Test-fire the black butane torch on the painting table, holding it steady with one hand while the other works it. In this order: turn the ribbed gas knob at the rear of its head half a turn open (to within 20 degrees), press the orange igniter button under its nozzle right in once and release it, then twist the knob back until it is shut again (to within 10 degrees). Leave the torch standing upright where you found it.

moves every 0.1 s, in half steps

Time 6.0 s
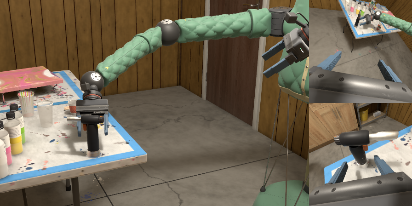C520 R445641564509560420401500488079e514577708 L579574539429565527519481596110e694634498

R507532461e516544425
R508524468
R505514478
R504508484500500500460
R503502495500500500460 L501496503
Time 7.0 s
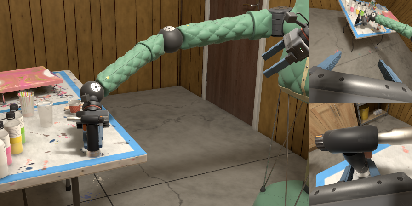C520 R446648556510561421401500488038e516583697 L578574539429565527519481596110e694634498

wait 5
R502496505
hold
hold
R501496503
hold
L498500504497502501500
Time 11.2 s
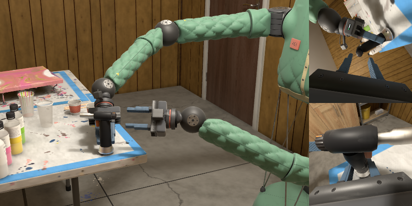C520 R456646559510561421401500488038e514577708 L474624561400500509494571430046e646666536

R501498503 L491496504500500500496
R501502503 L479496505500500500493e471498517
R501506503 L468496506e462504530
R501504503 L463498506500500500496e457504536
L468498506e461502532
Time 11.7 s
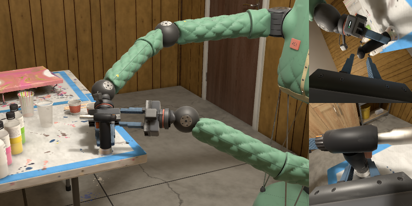C520 R456648559510561421401500488038e514578708 L469623561400500509494571430037e640666541

R504496502 L472496506e467498525
L479496505e472494515
L487496504500500500463e478492507
L495498502e486494502
hold
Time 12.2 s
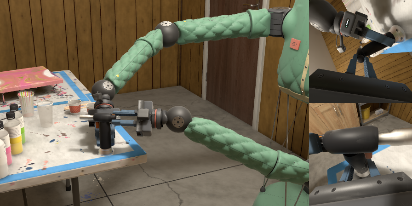C520 R456648560510561421401501488038e514579708 L462624562400500509494571430020e635667544

L499494502499500502500
L499494502504500500500
L501494503532500499500
R504496500499500502500 L501494503565500496500
L500494504589500494500
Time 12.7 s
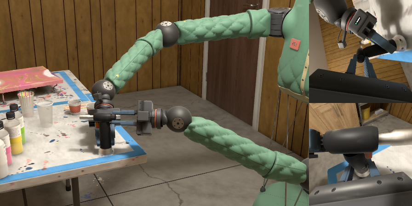C520 R456648560510560421401501488038e514579708 L462624562400501509497590456020e634670551

L498494504605500493500
R504498502 L498496504610500492500
L499496502612500493500e457532640
L499496502612500493500
L499494502614498494500
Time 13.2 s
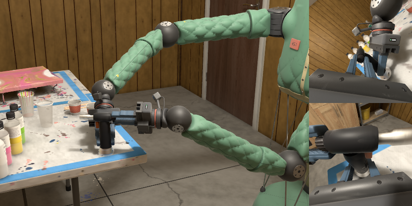C520 R456648560510560421401501488038e514579708 L462624562400501510506584554020e626681585

L499494502610498492500
L499494502612498493500
L499496502607498493500e462482582
L500496500605500493500e483488529
L501494498600500493500e491492504
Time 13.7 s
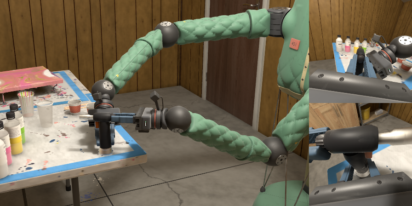C520 R456648560510560421401501488038e514579708 L462624562400500509509500600020e617679611

R505498496 L501494498601500492500e495496493
L502494501599500492500e500500478
L502494501590500492519e506502463
L502494501563500496500e505500464
L502494501525502499500
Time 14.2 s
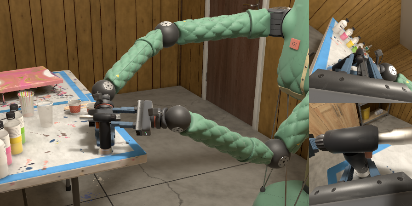C520 R456648560510560421401500488038e514579708 L462624563400500508507432573039e618680608

hold
R502496501 L504496497500500500500
hold
hold
L505496498
L523496494493508501500
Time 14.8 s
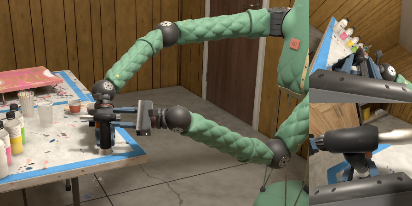C520 R456648560510560421401500488038e514579708 L462624562400500509507432573039e619680607

L540498487483516498500
L536500478472528497500
L519502476463542497508
R503496499 L504504475459548497500e495454353
L497506476458550499519e478438374
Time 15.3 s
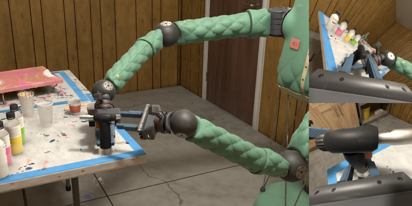C520 R456648560510561421401500488038e514579708 L468625557407508536528453584039e624677577

L492506480461552502500e466428397
R502496501 L491506482462552503528e454420415
L489506483465552507500
L485506485466554509507
R504496502 L483504489468554510500
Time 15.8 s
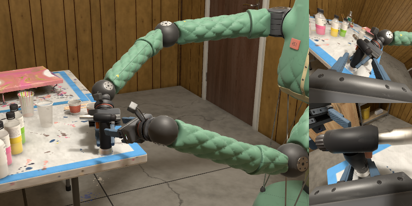C520 R456648560510561421401500488038e514578708 L464628553433523571569484571069e613657555

L481504497470552509500
L473508522476548508500
L465514545482542504500
L469518556490524502500e431432534
L477516553
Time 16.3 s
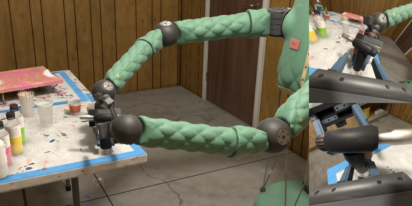C520 R456648560510560421401500488038e514578709 L456632559463534586592500540069e596634553

L487514543
R503496499 L492506525500500500460
L495502513500500500460
L499496506500500500460
hold
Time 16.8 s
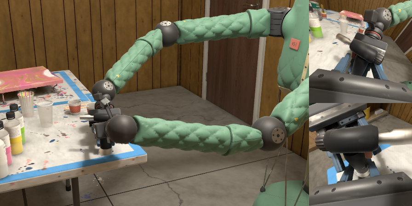C520 R456648560510560421401500488038e514578709 L454634566463535586592500539050e594634557

R502496501 L504496502500500500460
L504496500500500500490
L504496500500502500490
R502496501 L502496501499502502490
hold
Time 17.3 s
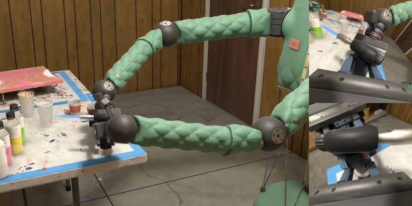C520 R456648560509560421401500489038e514578709 L454634566463535586592500540041e594635557

L504496502
hold
hold
hold
L502496501500502500524
hold
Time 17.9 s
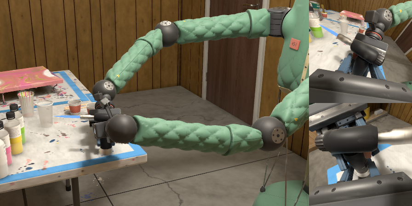C520 R456648560509561421401500488038e514578709 L453634566463535586592500539058e594635557

L504496500
hold
L507490490
L516482470
L527476448502494501500
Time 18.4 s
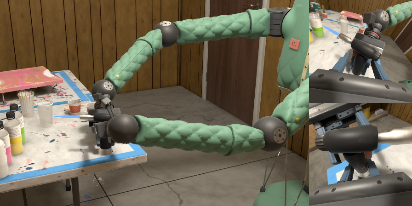C520 R456648560510560421401500488038e514578709 L456632561463535586592500539065e595634555

L537472438504484500500
R503496499 L540474444511472497500e544548485
L534480473519458494500e556580509
L527486496527446491496e566596525
L522488509532444490500e563594539
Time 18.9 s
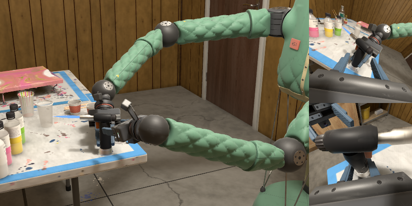C520 R456648560510561421401500488038e514578709 L464627552435525572571486569061e610652552

L520488517535444489488e554588553
R501496503 L517488520538448492500e546580564
L514486521538448497491e538572574
L513488523539448498500e530566590
L510486523540448501500e518560608
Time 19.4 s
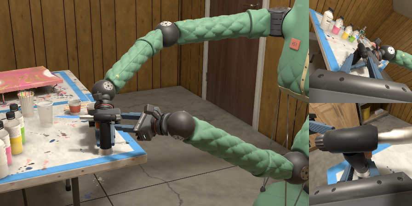C520 R456648560510561421401500488038e514579708 L468625557408510539531455584041e625674570

R504496502 L507488526541450503500e504550631
L496492525538456504500
R502496501 L478496520531466505500
L470498514521478502500
L473500509512488499500
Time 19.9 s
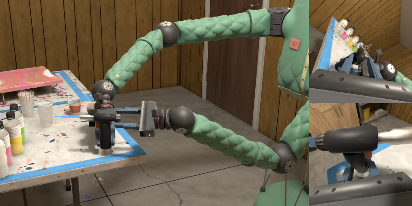C520 R456648560510560421401500488038e514579708 L464624561400501510507433574041e622682600

L482498504504496500460
L493498501502498501460
R503496499 L500496500500500500460
L502494501500500500472
L503496499
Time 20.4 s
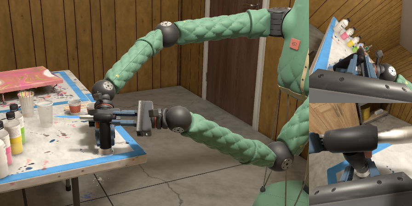C520 R456648560510560421401500488038e514579708 L462624562400500508506432573020e620681603

hold
R504496500 L503496499481500502500
L503496499451500504500
L504496497422500507500
L503496499403500508500
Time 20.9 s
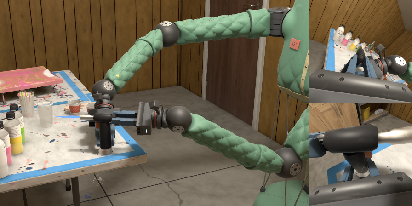C520 R456648560510561421401500488038e514578708 L462624562400500508507469595020e624681591

R503496499 L503496499392502509500
L503496499390502508500
L503498499390500508500
L502496501390500508500
R504496502 L502496501388502507500
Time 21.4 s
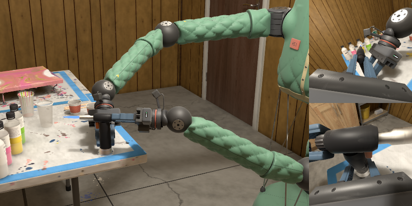C520 R456648559510561421401501488038e514578708 L462624562400500508506566575020e633673557

L503498499387502509500e508442401
L503498499390502508500e501466451
L502496501390500508500e496482482
L499496502390500508500e493488492
L500496500387500509500e492490494
